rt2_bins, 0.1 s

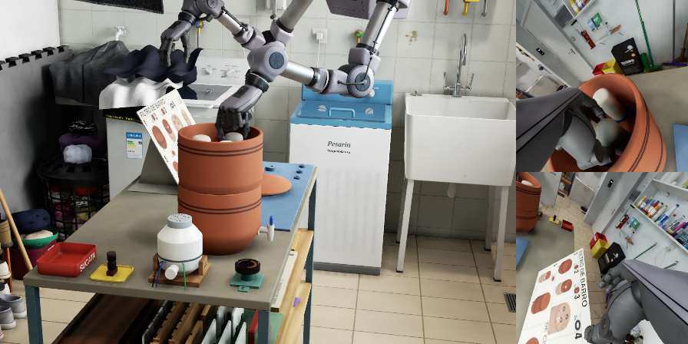R 529 -349 386, 0 0 -100, 94 34 0, 67, tips 15 6 124, 24 88 126, 5 88 125, -11 40 66, -27 37 59. L 600 335 288, -1 1 -100, -99 -16 0, 26, tips 13 -17 124, 23 -73 126, 5 -43 65, -12 -41 57, -27 -39 52. Base. Camera 1310 2031 754, -40 -87 -29, -91 41 2

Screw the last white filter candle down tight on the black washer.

0 128 128 128 128 128 128 78 128 128 128 128 128 128 128 128 128 128 128 128 128 128 128 129 128 128 129 128 90 224 128 128 128 128 128 128 128 128 128 128 128 128 128 128 128 128 128 128
